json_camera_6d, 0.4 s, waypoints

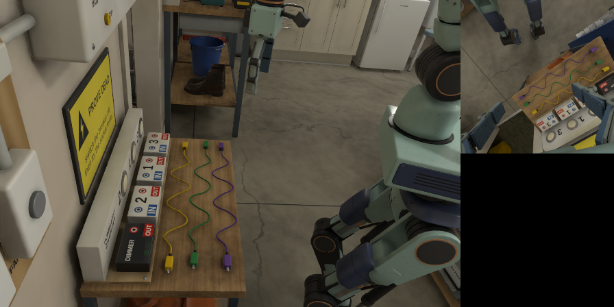R 68 -177 868, -10 82 57, -29 52 -80, 138. Base. Camera 645, 10 -82 -57
{"arm": {"position": [0.068, -0.177, 0.868], "rotation": [0.953, 0.239, -0.184, -0.286, 0.522, -0.804], "gripper": 0.138}, "base": [0.000, 0.000, 0.000]}

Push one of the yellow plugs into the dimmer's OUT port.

{"arm": {"position": [0.059, -0.101, 0.921], "rotation": [0.953, 0.239, -0.184, -0.286, 0.522, -0.804], "gripper": 0.138}, "base": [0.000, 0.000, 0.000]}
